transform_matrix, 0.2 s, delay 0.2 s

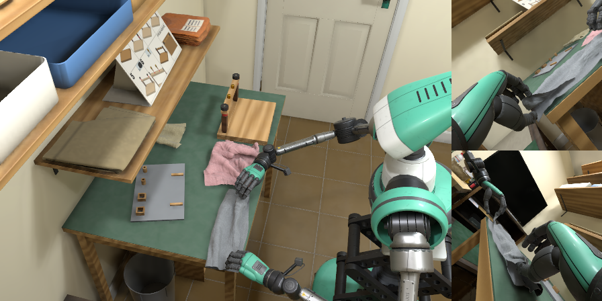R 569 -39 42, 36 71 -61, -1 66 75, 30, tips 15 24 124, 21 69 125, 4 69 125, -13 69 122, -28 71 109. L 524 260 36, 63 -23 -74, -69 27 -67, 29, tips 15 -25 124, 21 -68 126, 4 -69 125, -13 -69 122, -27 -72 110. Base. Camera 360 1049 1286, 19 -71 -67, -97 -26 0
right matrix: -0.933 -0.006 0.359 0.569 0.267 0.657 0.705 -0.039 -0.240 0.754 -0.611 0.042; gripper: 0.030; thumb: 0.015 0.024 0.124; index: 0.021 0.069 0.125; middle: 0.004 0.069 0.125; ring: -0.013 0.069 0.122; little: -0.028 0.071 0.109
left matrix: -0.353 -0.692 0.630 0.524 -0.935 0.270 -0.228 0.260 -0.013 -0.670 -0.743 0.036; gripper: 0.029; thumb: 0.015 -0.025 0.124; index: 0.021 -0.068 0.126; middle: 0.004 -0.069 0.125; ring: -0.013 -0.069 0.122; little: -0.027 -0.072 0.110
base: 0.000 0.000 0.000

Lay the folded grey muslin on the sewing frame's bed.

right matrix: -0.934 -0.006 0.358 0.555 0.267 0.655 0.707 -0.059 -0.239 0.755 -0.610 0.044; ring: -0.012 0.069 0.122; little: -0.028 0.072 0.110
left matrix: -0.354 -0.691 0.630 0.501 -0.935 0.271 -0.228 0.271 -0.013 -0.670 -0.742 0.033; index: 0.021 -0.068 0.125
